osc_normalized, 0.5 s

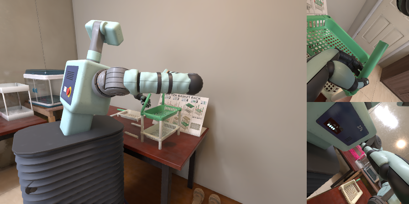R 345 -39 938, -35 32 -88, -65 60 47, 25, tips 47 87 62, 22 120 82, 4 129 86. L 387 -58 866, -61 -74 -28, -78 50 38, 13, tips 14 -25 104, 21 -50 106, 5 -50 105. Base. Camera -164 -785 1109, 63 74 -24, 76 -64 2

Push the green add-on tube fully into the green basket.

[-0.004, 0.000, -0.124, 0.000, 0.000, 0.000, 0.38, 0.000, 0.000, 0.000, 0.000, 0.000, 0.000, 0.000, 0.000, 0.000, -0.028, 0.019, 0.009, -0.169, -0.253, 0.010, 1.00, -0.001, -0.005, 0.000, -0.004, 0.005, 0.001, 0.000, 0.000, 0.000, 0.000, 0.000, 0.000]
